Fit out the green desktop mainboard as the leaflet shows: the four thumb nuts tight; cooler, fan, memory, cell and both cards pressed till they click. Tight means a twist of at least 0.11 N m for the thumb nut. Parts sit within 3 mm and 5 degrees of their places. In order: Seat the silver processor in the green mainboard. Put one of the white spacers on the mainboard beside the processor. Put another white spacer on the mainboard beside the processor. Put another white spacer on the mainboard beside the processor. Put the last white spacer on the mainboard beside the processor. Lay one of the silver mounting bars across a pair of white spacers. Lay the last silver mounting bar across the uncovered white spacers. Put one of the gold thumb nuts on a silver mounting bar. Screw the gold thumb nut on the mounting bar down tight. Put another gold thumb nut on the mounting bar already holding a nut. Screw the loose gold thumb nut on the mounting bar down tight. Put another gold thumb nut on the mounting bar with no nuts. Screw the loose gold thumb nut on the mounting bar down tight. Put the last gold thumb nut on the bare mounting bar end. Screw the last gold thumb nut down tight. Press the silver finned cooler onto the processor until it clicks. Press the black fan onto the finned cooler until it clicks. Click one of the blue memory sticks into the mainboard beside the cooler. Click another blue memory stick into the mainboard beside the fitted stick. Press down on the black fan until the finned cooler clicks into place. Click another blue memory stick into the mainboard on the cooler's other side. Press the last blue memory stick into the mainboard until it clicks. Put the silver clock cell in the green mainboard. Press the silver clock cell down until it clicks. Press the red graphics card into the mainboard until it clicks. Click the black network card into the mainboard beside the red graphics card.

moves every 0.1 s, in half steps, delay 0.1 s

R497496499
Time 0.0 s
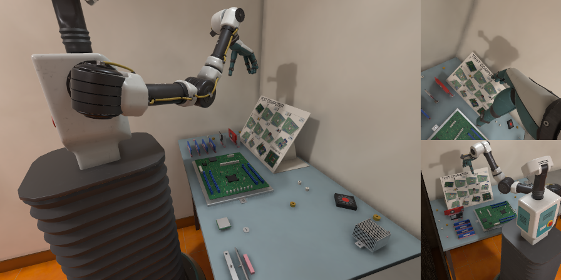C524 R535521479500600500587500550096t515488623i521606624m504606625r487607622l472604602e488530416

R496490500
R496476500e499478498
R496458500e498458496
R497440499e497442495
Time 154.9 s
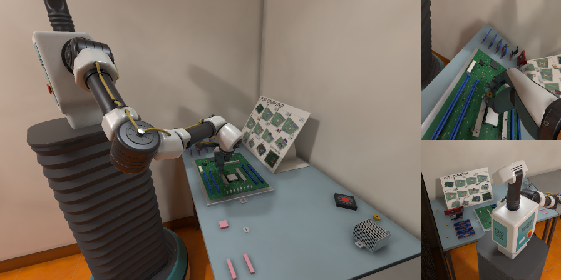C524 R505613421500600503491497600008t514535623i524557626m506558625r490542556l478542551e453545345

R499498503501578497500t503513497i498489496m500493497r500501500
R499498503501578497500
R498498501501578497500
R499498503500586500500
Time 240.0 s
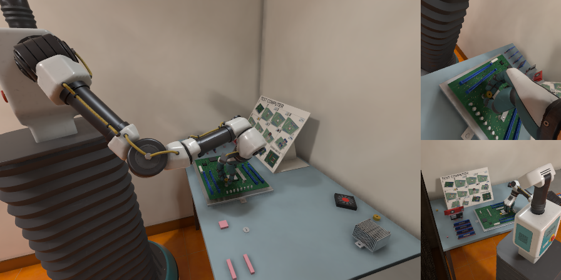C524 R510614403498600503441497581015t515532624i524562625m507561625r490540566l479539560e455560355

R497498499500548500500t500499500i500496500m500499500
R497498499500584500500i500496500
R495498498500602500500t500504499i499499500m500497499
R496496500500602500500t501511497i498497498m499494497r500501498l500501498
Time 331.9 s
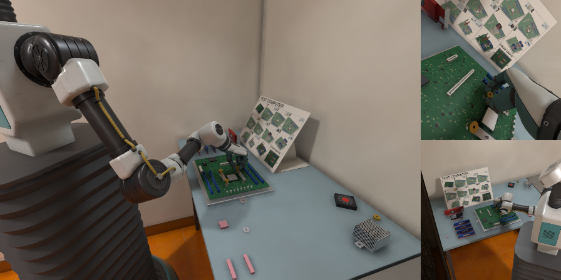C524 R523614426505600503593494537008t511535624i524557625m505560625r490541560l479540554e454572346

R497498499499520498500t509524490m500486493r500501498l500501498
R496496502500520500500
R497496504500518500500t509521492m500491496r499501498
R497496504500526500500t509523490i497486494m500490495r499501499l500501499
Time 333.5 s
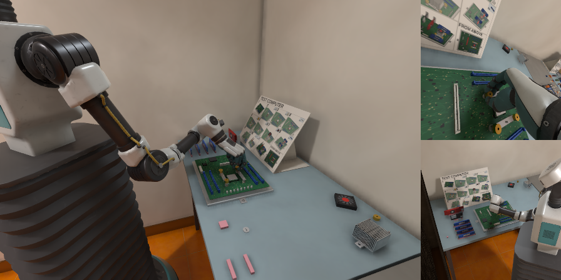C524 R523614426505600498592495461006t512536623i524556625m504559625r490543556l478542551e448576373

R497496499500494500500
hold
Rt512524490i497489495m501486493
hold
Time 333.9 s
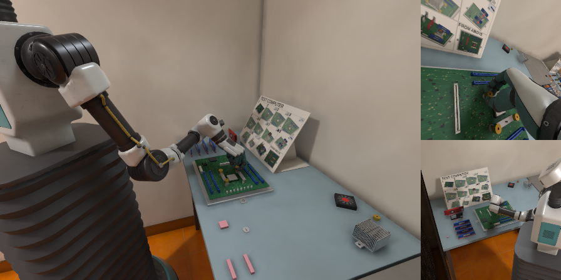C524 R523614426505600498592495462007t513536624i524557625m504559625r490543556l478542551e448576373

hold
Rt505512496i499494498m500493497
Rt499500500i501500500m499500500
Rt500498500i500502500m499502500
Rt500496500i500504500m500504500
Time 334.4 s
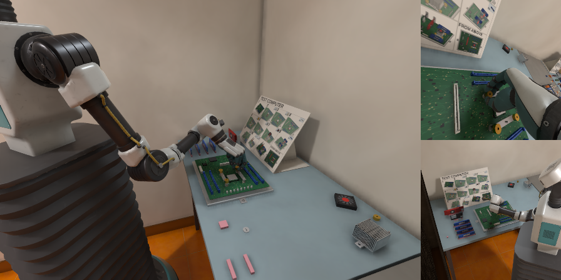C524 R523614426505600498592495462009t513535624i525557625m504560626r490543556l478542551e448576373

Rt501494500i500506500m501506500r500499502l500499501
Rt501495500i499507500m501504500r500496504l500498504
Rm501502500r500499505l500499503
Ri499502501m501500500r500499503l501499505
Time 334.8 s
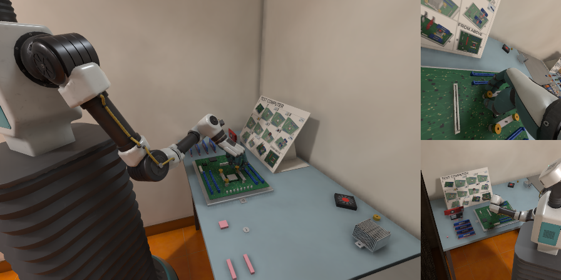C524 R523614426505600498592495462021t514529624i524565625m505565625r490541559l478540554e448576373

Rm501500500r500501504
Rt501500501i500499500l501499504
Rr500500503l500500502
Rr500500502l500500502
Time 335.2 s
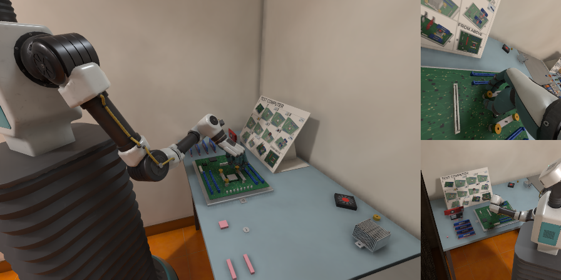C524 R523614426505600498592495461022t515528624i524565625m506565625r490541563l479539558e448576373

hold
Rr500499501
Rr500499501
R498494501
R497480499
R503466496t500499500i500501500m500501500
R518458482500494500500
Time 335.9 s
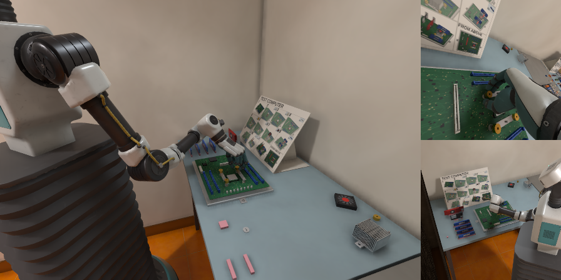C524 R523613426505600498592495462022t515529625i524565625m506565625r490540566l478539560e448576373

R537462467500490500500
R557478448501486502500
R565496442501486502500
R561504446501488502500
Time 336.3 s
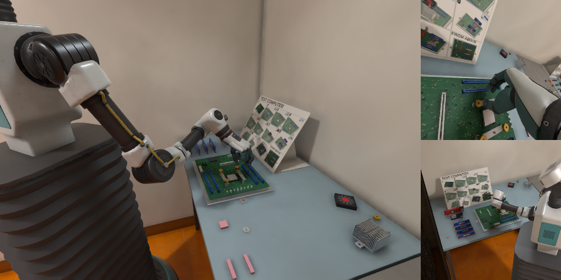C524 R530607420505600499594495467024t515528625i524566625m506566625r490540566l478539560e455573366

R546506458500490500500
R526502476500494500500
hold
hold
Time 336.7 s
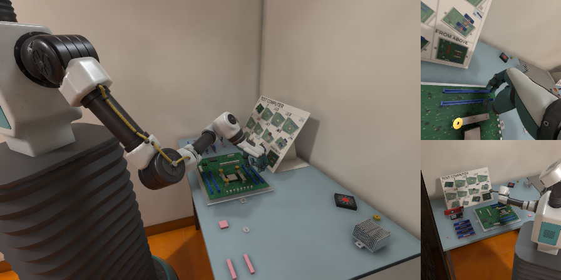C524 R540608412504600499596496473024t515528625i524566625m506566625r490540566l478539560e463568355

hold
B499499500
B498497502
B495493504
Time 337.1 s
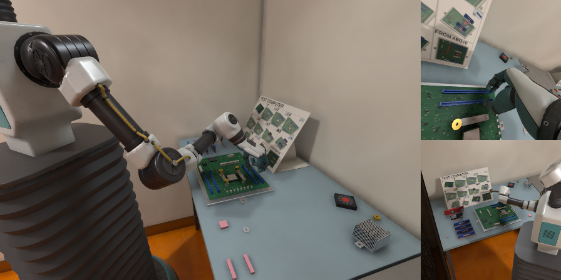C524 R540608412504600499596496474024t515528625i524566625m506566625r490540566l478539560e463568355

B492489506
B489485508
B486482510
B483479512
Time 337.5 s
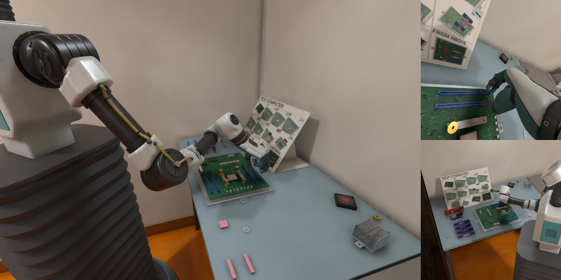C524 R542608410504600499597496475024t515528625i524566625m506566625r490540566l478539560e466568352

B481476514
B480472516
B478469517
B476467518
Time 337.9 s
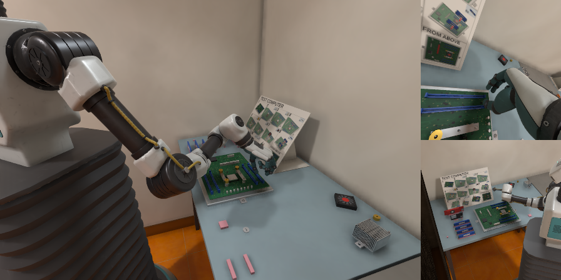C524 R546608405504600499598496479024t515528625i524566625m506566625r490540566l478539560e473568345

B474466519
B473464520
B472463521
B472463521
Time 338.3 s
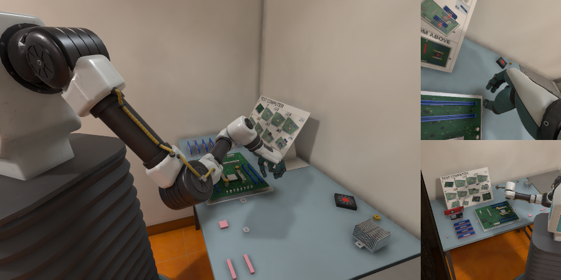C524 R553608399504600500599496484024t515528625i524566625m506566625r490540566l478539560e483568334

B472462521
B472462521
B472462521
B473463521
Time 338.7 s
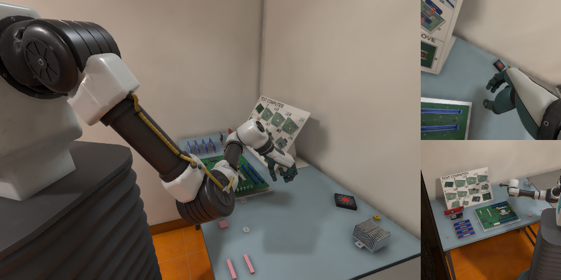C524 R560608392504600500599496490024t515528625i524566625m506566625r490540566l478539560e494568324

B475465519
B475467518
B476469517
B478471516
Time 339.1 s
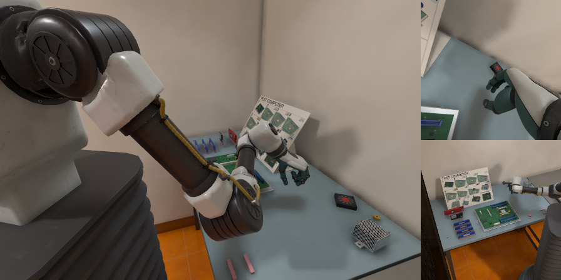C524 R568608387504600500600496496024t515528625i524566625m506566625r490540566l478539560e506568315

B481473515
B483476514
B485480511
B487484509
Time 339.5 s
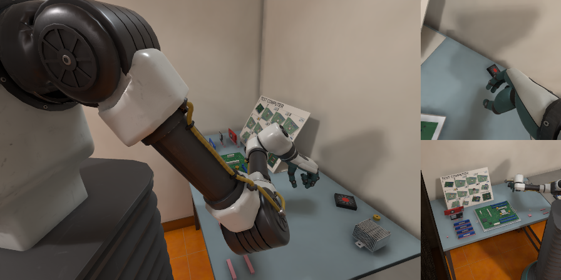C524 R574608383504600500600496500024t515528625i524566625m506566625r490540566l478539560e515568308

B490488507
B493491506
B496494503
hold
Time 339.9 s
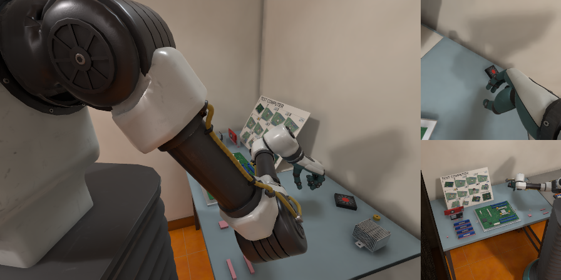C524 R577608381504600500600496502024t515528625i524566625m506566625r490540566l478539560e520568305

hold
hold
hold
hold
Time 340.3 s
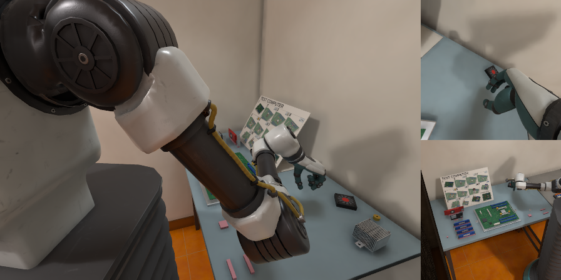C524 R577608381504600500600496502024t515528625i524566625m506566625r490540566l478539560e520568304

R521498488500496500500
R546500476500492500500
R575504462500488500500
R589504455500484500500
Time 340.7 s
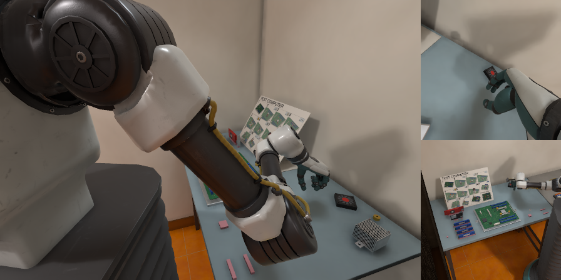C524 R581609379504600500600496505024t515528625i524566625m506566625r490540566l478539560e524566302

R602504449500482500500
R606504447500480500500
R606504447500482500500
R604504448502482499500
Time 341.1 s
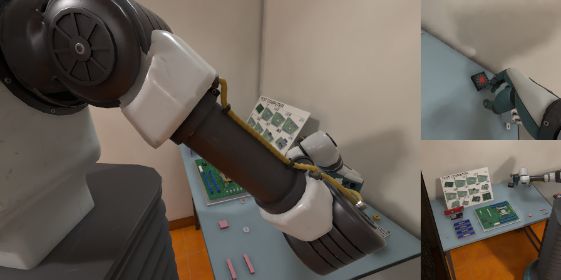C524 R600611369503600500599497517024t515528625i524566625m506566625r490540566l478539560e536554293

R598504451502482499500
R586508457502484499500
R558516472499490498500
R531522485499494498500
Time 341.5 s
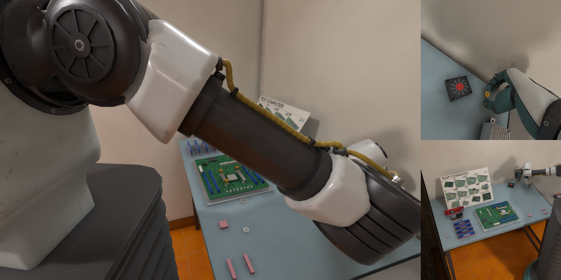C524 R620612360503600501596497528024t515528625i524566625m506566625r490540566l478539560e543546291

R506518495
R499506498
hold
hold
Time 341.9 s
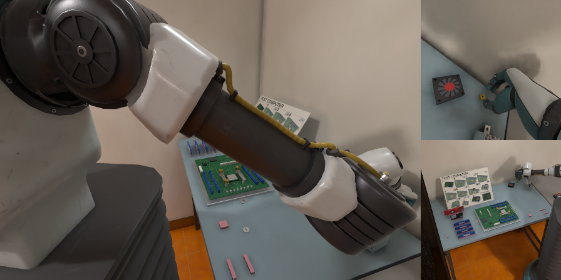C524 R624616357503600501595497531024t515528625i524566625m506566625r490540566l478539560e542548295

hold
hold
R497496499
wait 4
R497494499
hold
hold
hold
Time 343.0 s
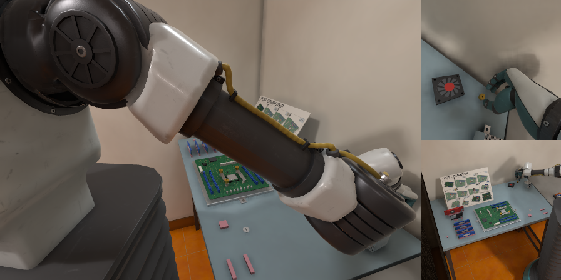C524 R624616357503600501595497531024t515528625i524566625m506566625r490540566l478539560e542548295

R498510501
R499524503
R497532504
R497526504
R497520499
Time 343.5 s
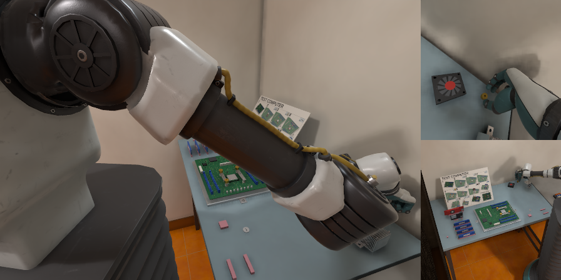C524 R625620358503600501595497531024t515528625i524566625m506566625r490540566l478539560e540551298

R496514500
hold
R496498500
R497496499
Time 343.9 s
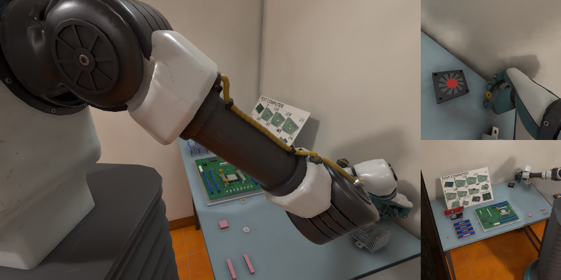C524 R625624358503600501595497531024t515528625i524566625m506566625r490540566l478539560e538553301

Rt500507500i500495500m500495500
hold
Rt500507500i500495500m500495500
Rt500506500i500495500m500495500
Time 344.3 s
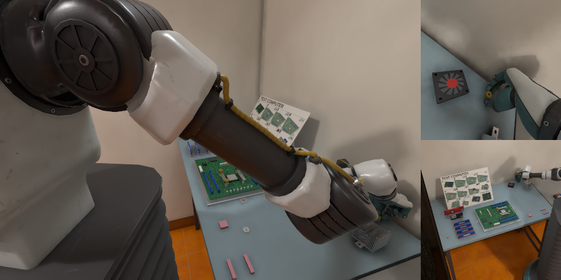C524 R625624358503600501595497531014t515533625i524562625m506562626r490540566l478539560e538553302

Rt500501499i500495500m500495500
Rt500503499i500499500m500499500
Rt501510497i499497499m500497498l500500499
Rt502516495i499495498m500496497r500500497l501500497
